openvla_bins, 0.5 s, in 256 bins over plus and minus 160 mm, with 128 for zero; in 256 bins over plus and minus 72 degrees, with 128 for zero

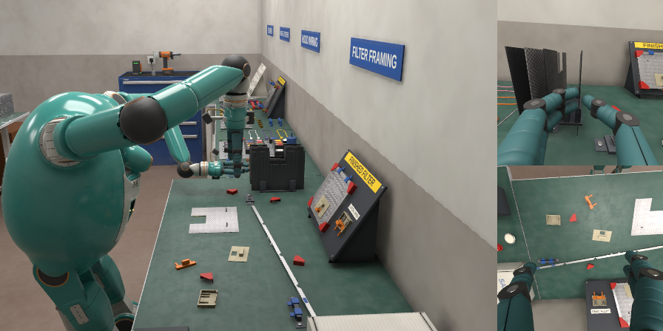R -32 -7 1195, 0 95 30, -6 -30 95, 126, tips 0 -75 146, 12 74 147, -12 74 147. L -14 13 1863, 100 0 6, 6 30 -95, 6, tips 0 12 145, 12 -10 146, -12 -11 147. Base. Camera 676, 0 -95 -30

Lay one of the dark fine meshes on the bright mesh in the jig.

128 128 128 128 128 128 255 128 128 128 128 128 128 128 128 128 143 129 130 129 127 128 12 128 128 128 128 128 128 128 128 128 128 128 128
